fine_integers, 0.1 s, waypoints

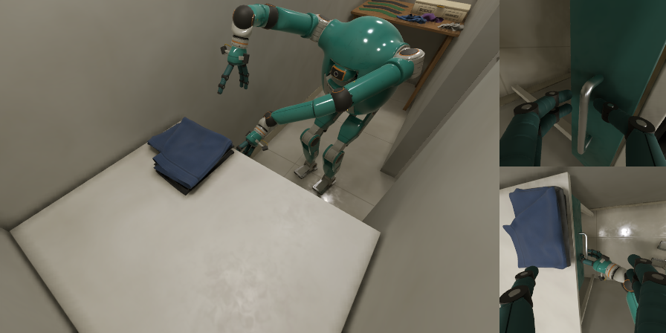R 709 -131 1010, 28 6 -96, -93 -23 -28, 126, tips 0 -75 146, 12 73 146, -12 74 146. L 763 -38 713, 83 1 -56, 56 14 82, 30, tips 0 24 145, 12 -23 147, -12 -23 147. Base. Camera 1181 544 1490, -42 -50 -76, -78 63 2
70919,-13055,101000,-22940,17917,-2694,12610,0,-7530,14557,1152,7348,14644,-1151,7353,14645,76313,-3777,71338,14962,17350,8006,3018,0,2419,14510,1152,-2301,14653,-1151,-2317,14679,0,0,0

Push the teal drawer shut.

70937,-13033,100998,-23009,17833,-2539,12573,0,-7571,14541,1151,7386,14629,-1152,7391,14631,75383,-3517,72670,14938,17342,8043,4197,0,3550,14854,1152,-2327,14653,-1152,-2402,14677,66,-31,5
